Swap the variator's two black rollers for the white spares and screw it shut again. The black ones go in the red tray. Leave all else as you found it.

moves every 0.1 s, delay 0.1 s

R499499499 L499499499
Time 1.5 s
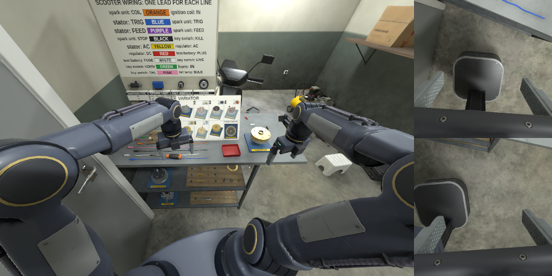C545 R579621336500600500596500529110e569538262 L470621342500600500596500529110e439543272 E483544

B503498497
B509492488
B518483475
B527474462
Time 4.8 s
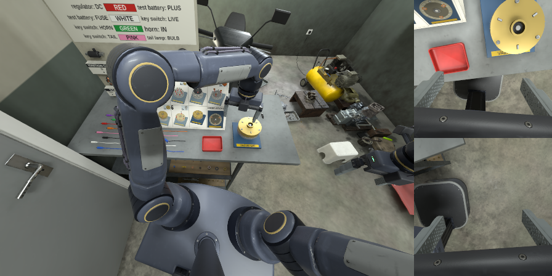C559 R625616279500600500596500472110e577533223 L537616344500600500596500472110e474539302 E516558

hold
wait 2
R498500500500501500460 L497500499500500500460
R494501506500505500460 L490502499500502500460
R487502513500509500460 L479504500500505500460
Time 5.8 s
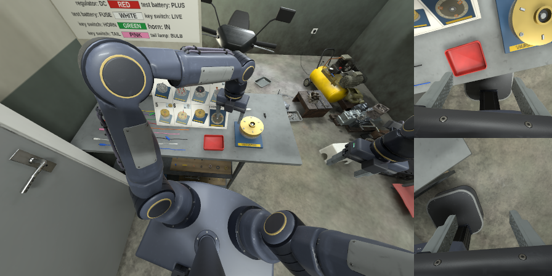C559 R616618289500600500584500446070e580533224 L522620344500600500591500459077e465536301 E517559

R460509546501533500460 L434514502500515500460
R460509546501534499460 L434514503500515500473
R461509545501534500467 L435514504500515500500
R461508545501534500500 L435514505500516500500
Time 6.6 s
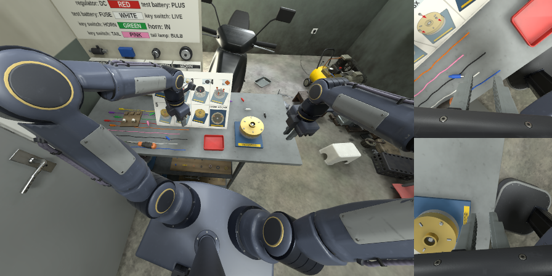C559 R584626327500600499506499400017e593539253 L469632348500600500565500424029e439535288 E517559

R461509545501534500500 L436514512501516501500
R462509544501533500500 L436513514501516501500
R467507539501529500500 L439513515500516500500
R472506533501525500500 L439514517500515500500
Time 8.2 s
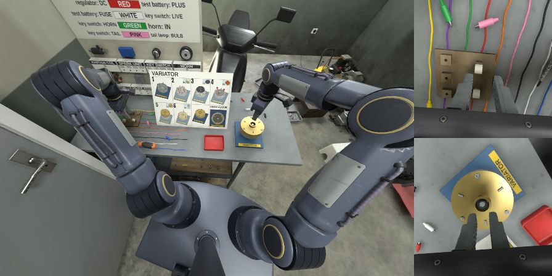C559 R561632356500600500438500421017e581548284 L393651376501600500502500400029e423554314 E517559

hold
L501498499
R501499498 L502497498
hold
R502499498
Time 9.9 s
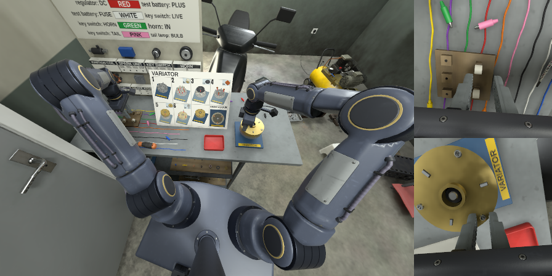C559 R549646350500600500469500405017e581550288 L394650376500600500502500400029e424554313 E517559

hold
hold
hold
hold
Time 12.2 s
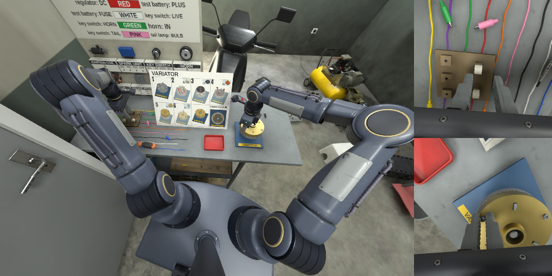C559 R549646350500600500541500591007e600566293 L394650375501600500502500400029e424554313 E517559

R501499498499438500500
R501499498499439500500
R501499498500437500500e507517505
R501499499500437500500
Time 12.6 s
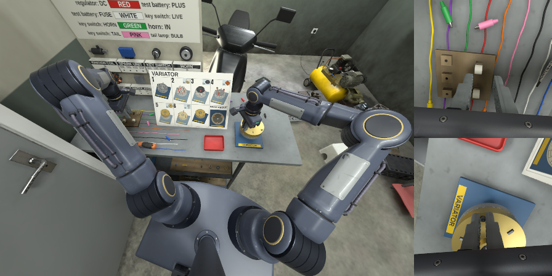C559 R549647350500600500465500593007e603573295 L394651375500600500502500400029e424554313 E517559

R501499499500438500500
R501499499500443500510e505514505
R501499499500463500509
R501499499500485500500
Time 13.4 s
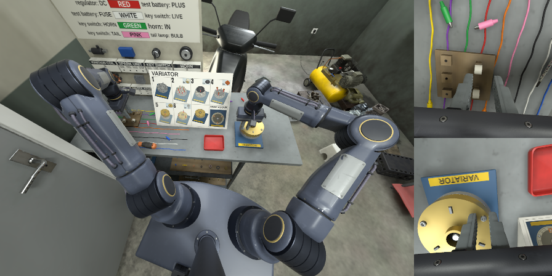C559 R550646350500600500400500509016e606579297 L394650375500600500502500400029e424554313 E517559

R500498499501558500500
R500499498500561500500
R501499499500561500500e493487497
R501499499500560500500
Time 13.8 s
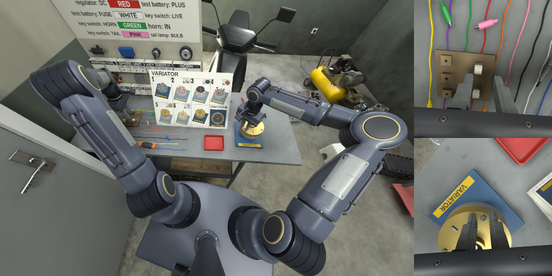C559 R549646350500600500435500576016e604574295 L394650375500600500502500400029e424554313 E517559

R501499499501562500500
R500499499501561500500e492487497
R501499499500561500500
R501500499500562501500
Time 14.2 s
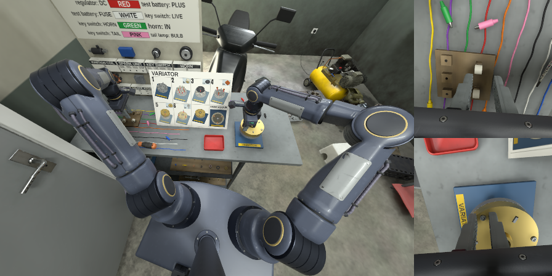C559 R549646350501600500506500600016e600568293 L394650376500600500502500400029e424554313 E517559

R501499499500562500500e490488496
R500499498500561500500
R501499499500562500500
R500500499501562500500e489488497
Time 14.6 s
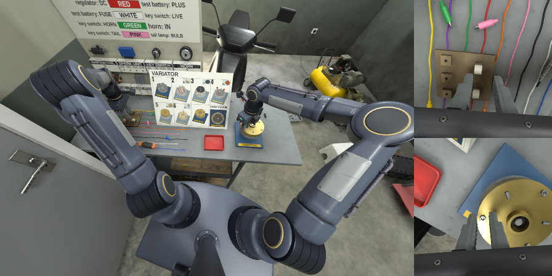C559 R550646350500600500580500560016e596563292 L394650375501600500502500400029e424554313 E517559

R500499499501561500500
R501500498500562500500
R501499499500561500500
R501499499501561500500e488491497
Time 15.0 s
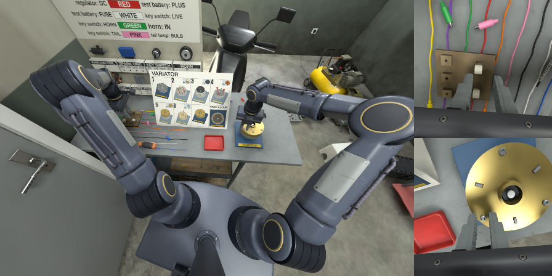C559 R549646350500600500597500475016e591557290 L394650376500600500502500400029e424554313 E517559

R500500499501561500500
R501501498500561501500
R500500499500561501500
R501500499500557500484e487493498
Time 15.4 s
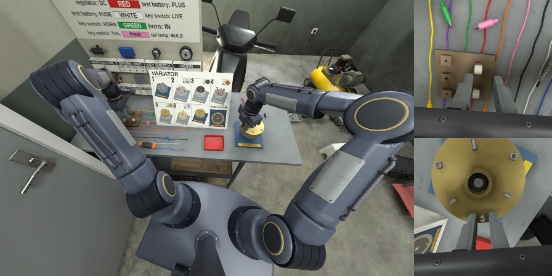C559 R549646350500600500532500405016e585553289 L394650376500600500502500400029e424554313 E517559

R501500499501538500500
hold
R501499498500502500500
hold
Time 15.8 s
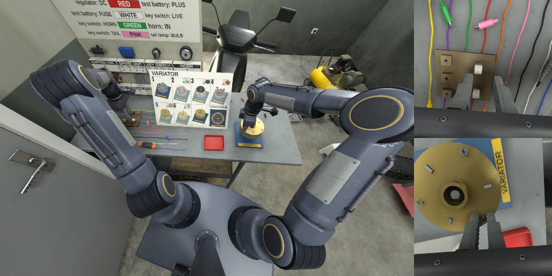C559 R550646350500600500478500403008e582551288 L394650376500600500502500400029e424554313 E517559

R500499499500500500500
hold
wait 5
R500499499500475500500
R500499499500450500500
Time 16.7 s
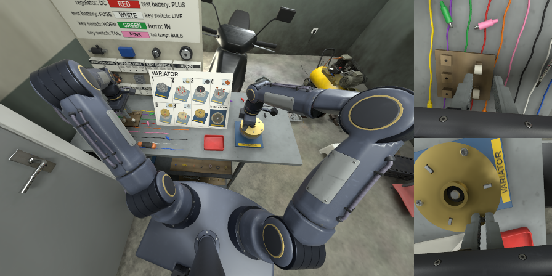C559 R550646350500600500478500403007e581551288 L394650376500600500502500400029e424554313 E517559

R500499499500438500500e517511505
R500499498500437500500
R500499498500437501500
R500499498499437500500
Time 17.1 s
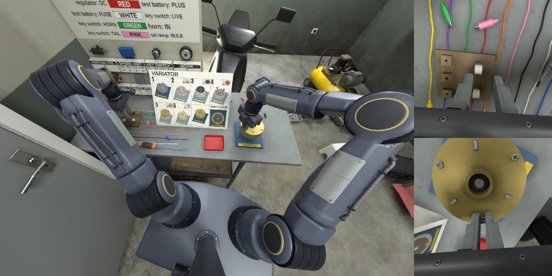C559 R550646350501600500544500410007e587554289 L394650376500600500502500400029e424554313 E517559

R500499498499438500500e515514505
R500499498500437500500
R500499498500438500500
R500499498499438500500e513515505
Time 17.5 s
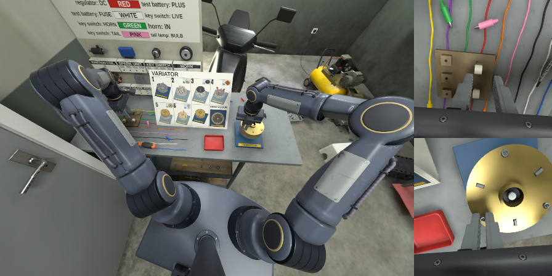C559 R549646350500600500599500490007e593559291 L393650375501600500502500400029e424554313 E517559

R500499498499438500500
R500499498499438500500
R500499498500438500500e512515505
R500499498500438500500
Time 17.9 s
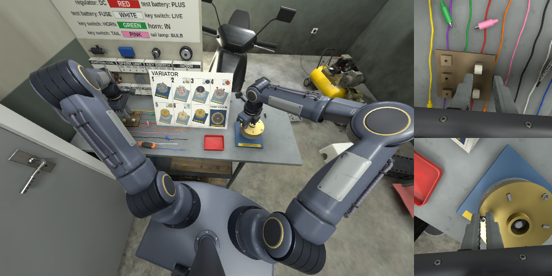C559 R549646350501600500570500571007e597564292 L393650375501600500502500400029e424554313 E517559

R501499498500437500500
R501499498499438500500e509516505
R501499498499437500500
R501499499500438500500
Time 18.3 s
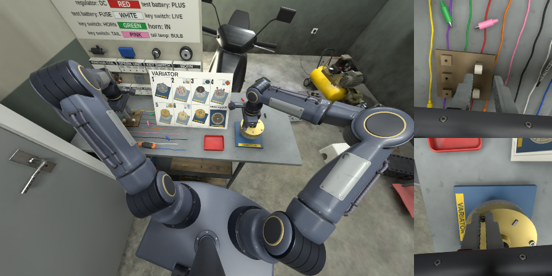C559 R549646350501600500488500599007e602570294 L394651375501600500502500400029e424554313 E517559

R501499499500438500500e508516505
R501499499500437500500
R500499499500438500500
R500499499500441500510e505515504
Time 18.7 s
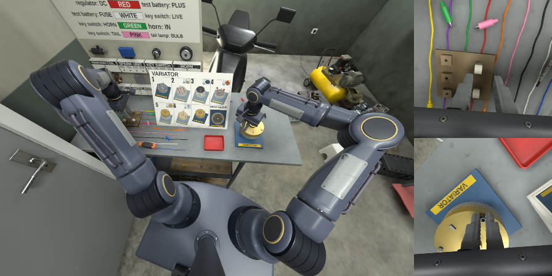C559 R549646350500600500421500562007e605577296 L394651375500600500502500400029e424554313 E517559

R500499499500462500509
R500499499500486500500
hold
hold
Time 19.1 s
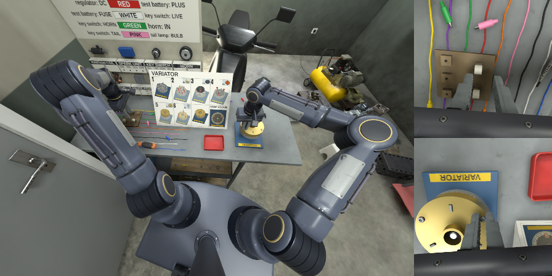C559 R549646350501600500400501499014e606580297 L393650375500600500502500400029e424554313 E517559

hold
R501499499500504501500
R501498499500525501500
R501498499500548500500e496489497
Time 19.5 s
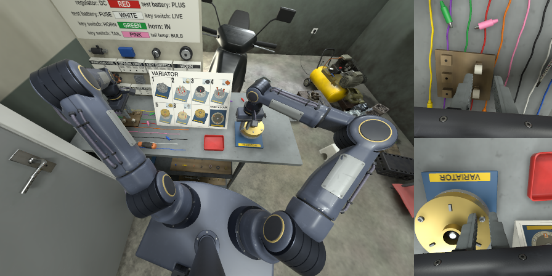C559 R549646350500600500400500501016e607580297 L394650375500600500502500400029e424554313 E517559

R500498498500560500500
R500498499500561500500e494487497
R501499499500562500500
R501499499500563500500
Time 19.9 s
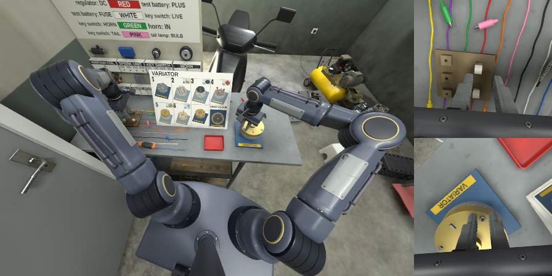C559 R549646350500600500429500570016e604575295 L394650376500600500502500400029e424554313 E517559

R501499498500563500500e492487496
R501499498500563500500
R500499499500562500500
R500499499500562500500e490487498
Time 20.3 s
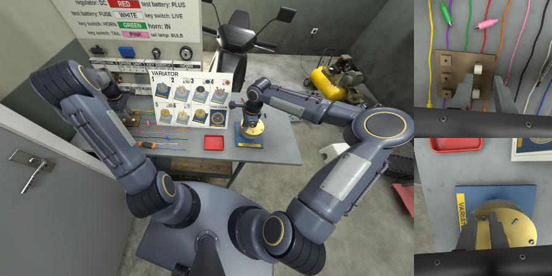C559 R549645350500600500511500599016e601569294 L394650375501600500502500400029e424554313 E517559

R501499499500562500500
R501500498500563500500
R501499499500562500500e489488497
R500499499500561500500
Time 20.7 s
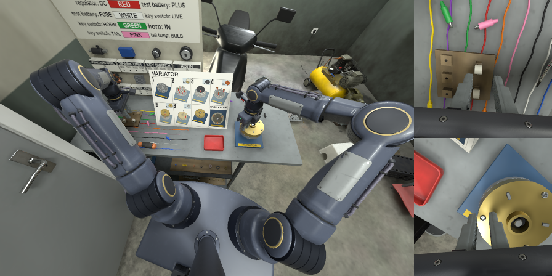C559 R549646350500600500578500562016e596563292 L394650376500600500502500400029e424554313 E517559

R501499499501562500500e489490497
R501499499501562500500
R501499498500563500500
R500499499500561500500
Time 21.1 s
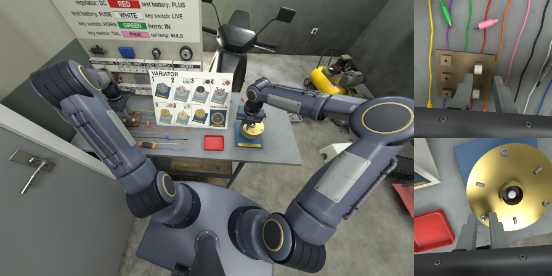C559 R549646350500600500598500478016e592558290 L394650375501600500502500400029e424554313 E517559

R500500499500562500500e487491498
R501500499500563500500
R501500499501562500500
R500500499501559500484
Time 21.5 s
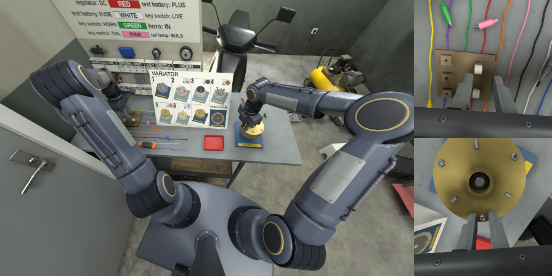C559 R549646350500600500534499406016e586553289 L394650376500600500502500400029e424554313 E517559

R500500498500538500500
R501500498500515500500
hold
hold
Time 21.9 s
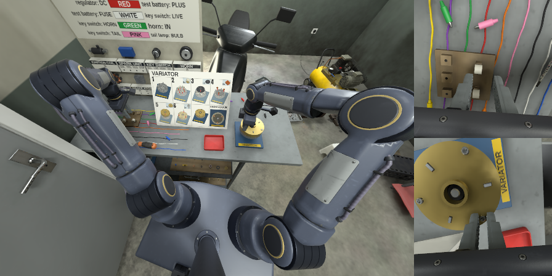C559 R549646350501600500478500402008e581551288 L394650376500600500502500400029e424554313 E517559

hold
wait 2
R501499498500474500500e510506503
R501499498500449500500
R501499498500439500500
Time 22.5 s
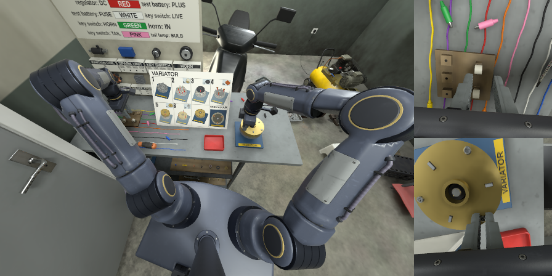C559 R549646350501600500482500402007e582551288 L394650375501600500502500400029e424554313 E517559

R501499499499438500500
R501499499499437500500e516514505
R501499499500438500500
R500499499500437500500
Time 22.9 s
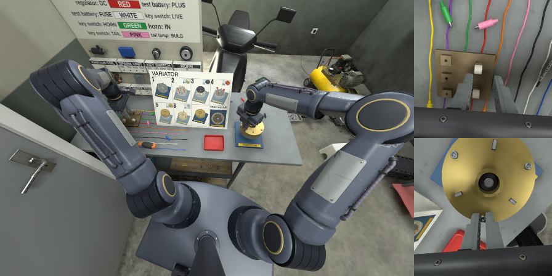C559 R549646350501600500571499430007e589555290 L394650375501600500502500400029e424554313 E517559

R500499499500438500500e514513505
R500499499500437500500
R500499499500437501500
R500499499500439500500e512515505
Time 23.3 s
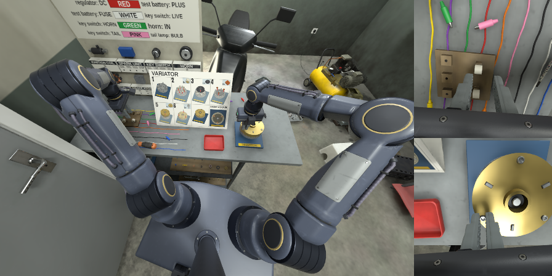C559 R549646350501600500599499514007e594561291 L394650375500600500502500400029e424554313 E517559

R500499499500438500500
R500499499500438500500
R500499499500438500500
R500499499500437500500e511517506
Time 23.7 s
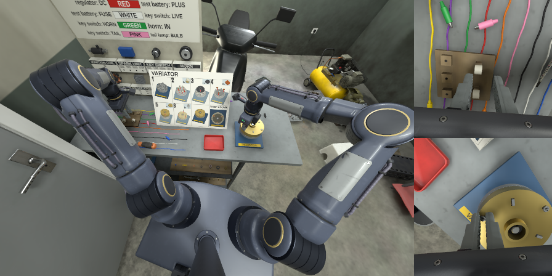C559 R549646350501600500552500585007e599566293 L393650375501600500502500400029e424554313 E517559

R500499499500437500500
R500499499499438501500
R500499498499437501500e508516505
R500499498500438500500
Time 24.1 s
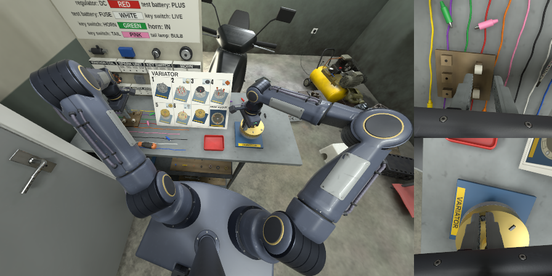C559 R549646350500600500465500594007e603572295 L393650375500600500502500400029e424554313 E517559

R500499498500438500500
R500499498500437500500e506516504
R500499498500441501510
R500499498500462501509
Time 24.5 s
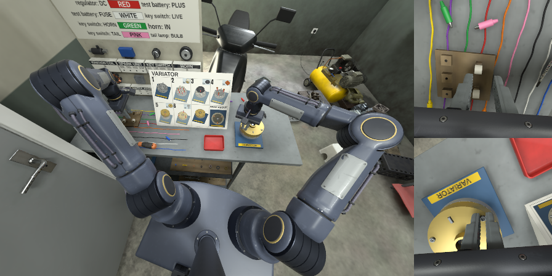C559 R549646350501600500405501532007e606578296 L393651375501600500502500400029e424554313 E517559

R500499498500485500500
hold
R501500499500504500500
R501499499500526500500e498497500
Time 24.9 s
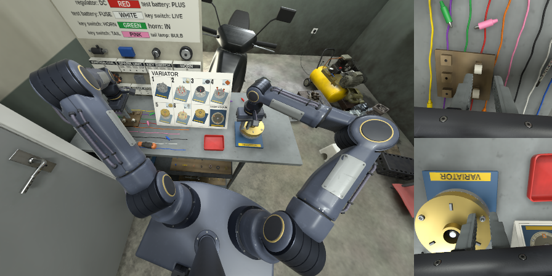C559 R549645350500600500400500498016e607580297 L394650375501600500502500400029e424554313 E517559

R500498499500548500500
R500498499500560500500
R501498499500562500500e494487497
R501499499501562500500
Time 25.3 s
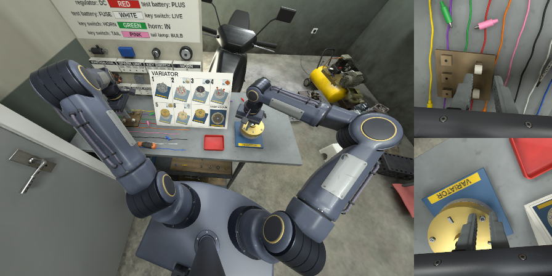C559 R549645350500600500415501552016e605576296 L394650376500600500502500400029e424554313 E517559

R501500499501562500500
R501500498500563500500e493488497
R501499499500563501500
R500499499500563500500
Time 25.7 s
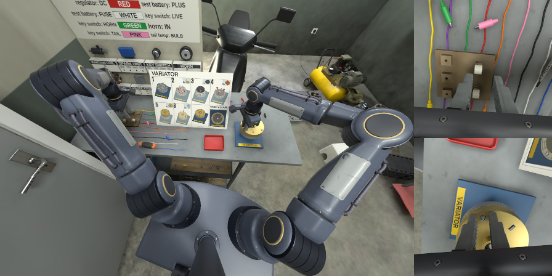C559 R549646350501600500487500599016e602570294 L394650376500600500502500400029e424554313 E517559

R500499499500561500500e490487497
R500499499501563500500
R501500498501562500500
R501500498500562500500e489488497
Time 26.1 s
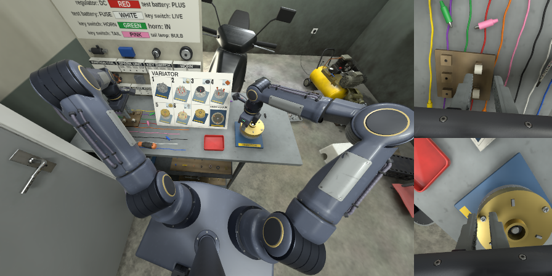C559 R549645350500600500561500579016e598565293 L394650375501600500502500400029e424554313 E517559

R501500499500562501500
R501499499500563500500
R500499499500563500500e488489497
R500499499500562500500
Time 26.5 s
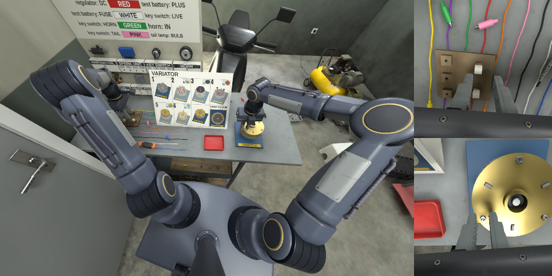C559 R549646350500600500600500501016e593559291 L394650375500600500502500400029e424554313 E517559

R501500499501562500500
R501500499501563500500e487490497
R500500498500563500500
R501500499500563501500
